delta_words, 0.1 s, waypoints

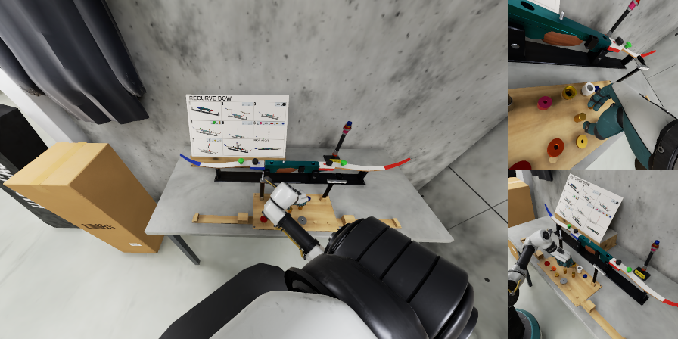R 170 680 414, 0 100 0, 74 0 68, 29, tips 15 25 125, 24 69 125, 6 69 125, -10 40 66, -22 39 59. Base. Head -34 47. Camera 756, 0 73 68, 100 0 0

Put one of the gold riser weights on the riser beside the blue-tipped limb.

R down 10 tipaway 0 close 1t500500500m500500500r500499501l500500500 B500500499 E501500
